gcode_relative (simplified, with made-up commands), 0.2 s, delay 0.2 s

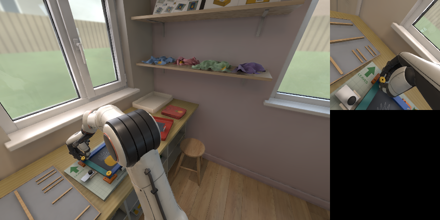R 696 94 864, -1 0 -100, 83 56 -1, 15, tips 20 47 176, 33 85 178, 9 80 176, -14 58 83, -30 58 75. Base. Camera 8 95 1452, 64 -59 -49, -68 -73 0

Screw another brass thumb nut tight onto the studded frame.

G91 G1 X0.2 Y0.0 Z0.8 A0.0 B0.0 C-8.6 S0.3
M100 (ring) -0.2 1.2 -1.5
